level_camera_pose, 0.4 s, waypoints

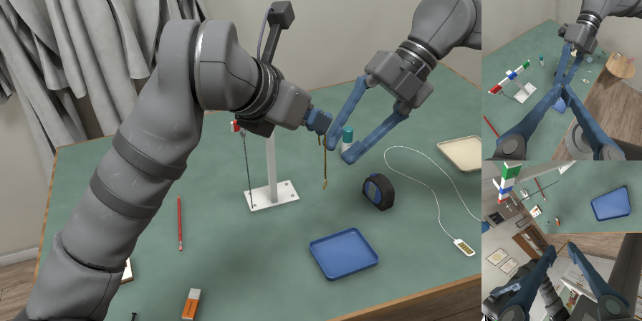R 125 422 513, -66 67 -33, 74 66 -14, 26. L 79 338 476, 54 67 51, 69 0 -72, 0. Camera 687, -6 64 76, 100 10 0
R531606378434567467574566486026 L520584369554567551569500428000

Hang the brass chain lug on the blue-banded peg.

R532609378438568460575534443026
